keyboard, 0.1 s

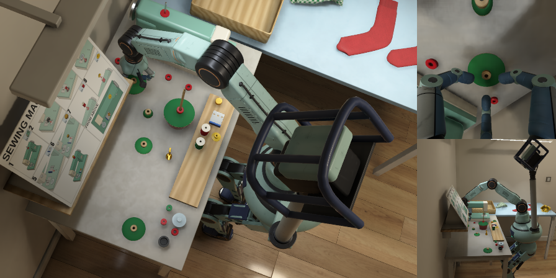R -43 1581 782, 0 100 0, -99 0 13, 47, tips 0 -32 133, 27 16 133, -27 15 132. Base. Camera 1637, 13 93 33, 99 -14 0

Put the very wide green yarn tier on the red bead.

> f2
